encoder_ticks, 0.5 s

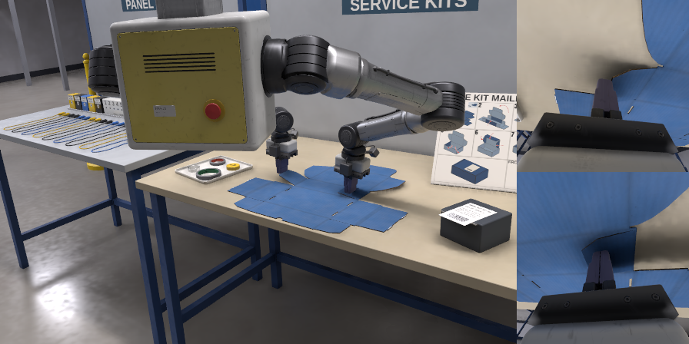R joints 54 56 -88 105 63 -64 79, 438 -283 821, 4 9 -99, -42 -90 -10, 0. L joints 67 2 -96 62 71 -75 40, 551 -43 837, 1 3 -100, -41 -91 -3, 0. Torso joints 399. Base. Camera -1055 -440 1416, 90 27 -33, 26 -96 -7
2663,2682,1051,3248,2769,1320,2942,0,2815,2073,954,2757,2861,1194,2499,0,399,0,0,2048

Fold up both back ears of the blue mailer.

2655,2671,1046,3237,2762,1329,2945,5,2829,2035,985,2795,2875,1162,2550,0,398,0,0,2048
